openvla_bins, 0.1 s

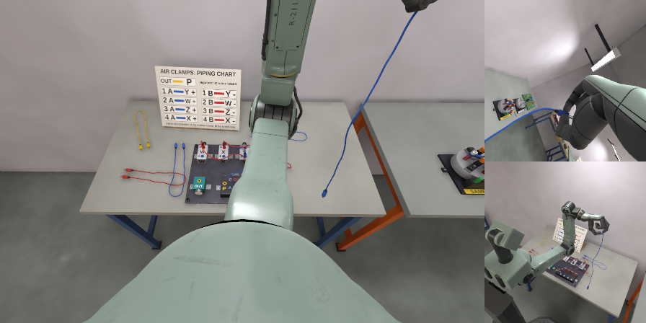R 308 -253 330, 65 61 45, 73 -66 -16, 0, tips 24 41 129, 25 67 131, 8 54 75, -13 52 67. Base. Head 0 56. Camera 879, 0 -56 -83

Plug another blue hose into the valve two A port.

128 128 128 128 128 128 1 128 128 128 128 128 128 128 128 128 128 128 128 128 128 128 128 128
